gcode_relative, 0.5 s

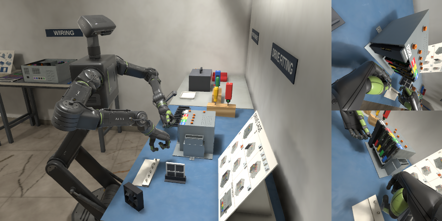R 372 -288 65, 0 1 -100, 87 49 1, 7, tips 18 31 107, 18 63 108, 6 44 74, -10 40 66, -22 39 60. L 407 -63 111, -1 -100 4, -53 4 85, 0, tips 15 -44 124, 21 -54 126, 4 -51 125, -13 -51 121, -28 -53 109. Base. Camera 457 -1319 676, -5 93 -37, 100 4 -3

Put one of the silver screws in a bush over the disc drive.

T1 G91 G1 X-23.1 Y-6.9 Z-26.2 A0.1 B-0.1 C1.0 S7.2
T2 G91 G1 X0.3 Y0.1 Z-0.2
